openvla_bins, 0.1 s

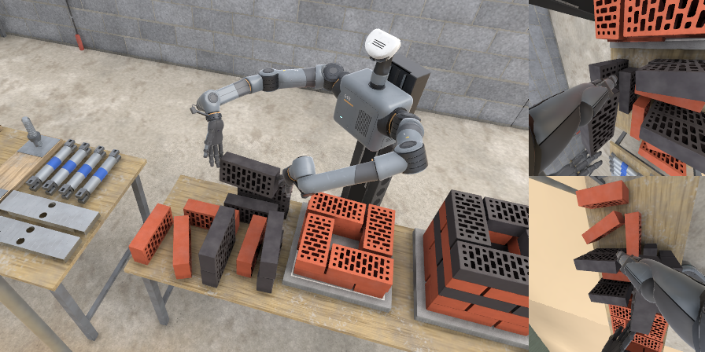R -170 -95 1466, 47 73 -49, -25 65 72, 28, tips 58 103 74, 33 143 96, 6 153 101, -24 158 75. L 21 63 1435, -83 43 35, -36 7 -93, 28, tips 58 -103 74, 33 -142 97, 6 -153 101, -22 -143 99. Base. Camera 1455, 5 -69 -72

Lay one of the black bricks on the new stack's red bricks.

126 128 127 131 135 134 76 128 128 128 128 128 128 128 128 128 128 126 128 121 127 122 117 131 137 75 128 128 128 128 128 128 128 128 128 128 128 128 128 128 128
